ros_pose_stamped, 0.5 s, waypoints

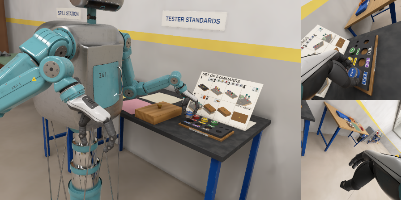R 330 -381 227, 0 0 -100, 99 10 0, 56, tips 15 11 125, 21 82 125, 4 82 125. L 419 415 84, 0 0 -100, -87 -49 0, 33, tips 15 -22 124, 21 -70 125, 4 -69 126. Base. Camera 672 -874 548, -35 89 -30, 92 39 8
right_pose: {position: {x: 0.3302, y: -0.3806, z: 0.2274}, orientation: {x: -0.670, y: -0.742, z: 0.001, w: 0.000}}
right_gripper: {position: 0.0560}
right_thumb: {thumb_x: 0.0151, thumb_y: 0.0113, thumb_z: 0.1245}
right_index: {index_x: 0.0210, index_y: 0.0821, index_z: 0.1252}
right_middle: {middle_x: 0.0038, middle_y: 0.0824, middle_z: 0.1250}
left_pose: {position: {x: 0.4186, y: 0.4152, z: 0.0840}, orientation: {x: 0.863, y: -0.505, z: 0.002, w: 0.001}}
left_gripper: {position: 0.0326}
left_thumb: {thumb_x: 0.0151, thumb_y: -0.0217, thumb_z: 0.1243}
left_index: {index_x: 0.0212, index_y: -0.0696, index_z: 0.1254}
left_middle: {middle_x: 0.0044, middle_y: -0.0689, middle_z: 0.1256}
base: {forward: 0.0000, left: 0.0000, turn_left: 0.000}

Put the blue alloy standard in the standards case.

right_pose: {position: {x: 0.3301, y: -0.3807, z: 0.2274}, orientation: {x: -0.670, y: -0.742, z: 0.002, w: 0.001}}
right_gripper: {position: 0.0563}
right_thumb: {thumb_x: 0.0148, thumb_y: 0.0104, thumb_z: 0.1243}
right_index: {index_x: 0.0211, index_y: 0.0825, index_z: 0.1252}
right_middle: {middle_x: 0.0041, middle_y: 0.0823, middle_z: 0.1251}
left_pose: {position: {x: 0.4253, y: 0.4315, z: 0.0620}, orientation: {x: 0.863, y: -0.505, z: 0.003, w: -0.001}}
left_gripper: {position: 0.0178}
left_thumb: {thumb_x: 0.0155, thumb_y: -0.0382, thumb_z: 0.1203}
left_index: {index_x: 0.0206, index_y: -0.0597, index_z: 0.1231}
left_middle: {middle_x: 0.0047, middle_y: -0.0617, middle_z: 0.1232}
